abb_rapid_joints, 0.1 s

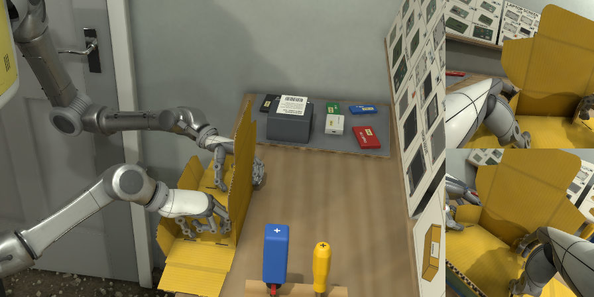R joints 13 14 -44 106 -11 -59 52, 582 4 29, 24 21 -95, 95 13 27, 53, tips 13 16 134, 26 85 135, 7 85 135, -10 43 71. L joints 4 16 -11 104 44 -37 23, 623 190 28, 28 -74 -61, -95 -13 -28, 63, tips 13 -13 131, 25 -93 135, 7 -93 135, -11 -43 71. Torso joints 823. Base. Camera 809 -995 880, -16 83 -53, 98 18 -1
T_ROB_R: MoveAbsJ [13.1,13.8,-43.8,105.5,-10.9,-58.7,51.5], vmax, fine, tool0;
T_ROB_R: g_MoveTo 53.1;
T_ROB_R: Set_thumb [12.9,15.7,133.7];
T_ROB_R: Set_index [26.2,84.6,135.1];
T_ROB_R: Set_middle [6.8,85.3,135.1];
T_ROB_R: Set_ring [-10.4,43.5,71.3];
T_ROB_L: MoveAbsJ [3.6,16.0,-11.2,103.7,43.8,-36.6,22.5], vmax, fine, tool0;
T_ROB_L: g_MoveTo 63.4;
T_ROB_L: Set_thumb [12.7,-13.4,131.3];
T_ROB_L: Set_index [25.2,-92.5,134.9];
T_ROB_L: Set_middle [7.2,-93.4,135.4];
T_ROB_L: Set_ring [-11.0,-43.2,71.4];
Set_torso [822.7];
Set_base [0.0,0.0,0.0];

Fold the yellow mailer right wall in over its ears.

T_ROB_R: MoveAbsJ [14.5,20.5,-41.5,111.2,4.5,-62.9,46.6], vmax, fine, tool0;
T_ROB_R: g_MoveTo 54.0;
T_ROB_R: Set_thumb [12.4,15.5,133.7];
T_ROB_R: Set_index [26.3,84.8,135.2];
T_ROB_R: Set_middle [7.0,87.1,135.2];
T_ROB_R: Set_ring [-10.4,43.5,71.4];
T_ROB_L: MoveAbsJ [3.1,16.2,-12.0,102.5,44.7,-34.7,20.1], vmax, fine, tool0;
T_ROB_L: g_MoveTo 75.5;
T_ROB_L: Set_thumb [9.7,2.7,130.8];
T_ROB_L: Set_index [25.2,-84.5,134.9];
T_ROB_L: Set_middle [7.2,-93.6,135.4];
T_ROB_L: Set_ring [-10.9,-43.1,71.4];
Set_torso [821.4];
Set_base [0.0,0.1,0.0];
